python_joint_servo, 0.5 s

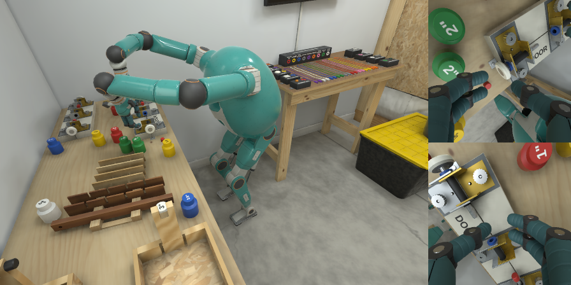R joints 133 51 -90 84 -67 89 -90, 540 -77 1003, 0 0 -100, 87 -49 0, 20, tips 0 -19 146, 12 18 146, -12 19 147. L joints 118 55 -76 71 -51 91 -80, 542 85 1001, -29 -40 -87, -50 -71 50, 28, tips 0 23 145, 12 -22 146, -12 -23 147. Torso joints 399. Base. Camera 588 998 1443, -32 -75 -57, -89 44 -7
right.servo_j([2.317, 0.887, -1.564, 1.474, -1.174, 1.550, -1.574])
right.gripper.move(0.020)
right.move_thumb(0.000, -0.019, 0.146)
right.move_index(0.012, 0.018, 0.146)
right.move_middle(-0.012, 0.019, 0.147)
left.servo_j([2.057, 0.954, -1.332, 1.244, -0.887, 1.593, -1.392])
left.gripper.move(0.028)
left.move_thumb(0.000, 0.023, 0.145)
left.move_index(0.012, -0.022, 0.146)
left.move_middle(-0.012, -0.023, 0.147)
torso.move(0.399)
base.move(0.000, 0.000, 0.000)

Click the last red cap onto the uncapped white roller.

right.servo_j([2.317, 0.887, -1.564, 1.475, -1.175, 1.549, -1.574])
right.move_thumb(0.000, -0.018, 0.146)
right.move_middle(-0.012, 0.018, 0.147)
left.gripper.move(0.029)
base.move(-0.040, -0.073, 0.227)
